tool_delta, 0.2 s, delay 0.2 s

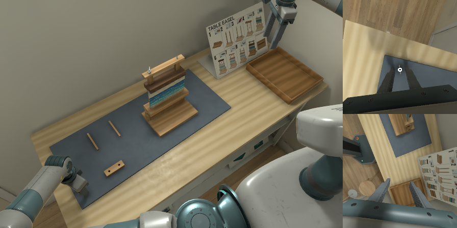R 406 670 835, 0 100 0, -13 0 99, 69. L -385 1035 321, 0 100 0, -86 0 51, 36. Base. Camera 1061, -1 82 57, 100 1 0

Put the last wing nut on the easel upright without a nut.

R500500500500500500500 L501500502500500500464 B500500500
